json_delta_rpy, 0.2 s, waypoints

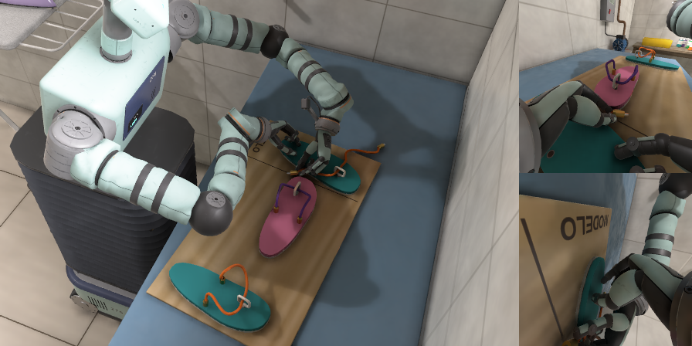R 477 142 831, 77 -1 -64, 2 100 0, 12, tips 12 21 104, 13 55 105, 6 36 61. L 512 77 827, -53 -52 -67, -69 72 0, 0, tips 13 -32 105, 13 -48 106, 6 -37 62. Base. Camera 683 -774 1874, -20 60 -78, 94 35 3

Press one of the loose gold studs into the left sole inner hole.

{"right": {"position": {"x": 0.2, "y": 0.5, "z": -2.7}, "rotation": {"roll": -0.1, "pitch": 0.3, "yaw": 0.0}, "grip": 0.18, "thumb": {"thumb_x": 1.1, "thumb_y": -0.7, "thumb_z": 0.2}, "index": {"index_x": -0.3, "index_y": 2.7, "index_z": 0.5}, "middle": {"middle_x": -0.1, "middle_y": 0.1, "middle_z": -0.6}}, "left": {"position": {"x": 0.0, "y": -0.8, "z": -1.2}, "rotation": {"roll": -0.2, "pitch": 0.0, "yaw": -0.1}, "thumb": {"thumb_x": 0.9, "thumb_y": -9.6, "thumb_z": -2.8}, "index": {"index_x": 1.9, "index_y": 11.0, "index_z": -2.8}, "middle": {"middle_x": 0.0, "middle_y": -0.1, "middle_z": -3.3}}, "base": {"forward": -0.1, "left": 1.0, "turn_left": 0.0}}
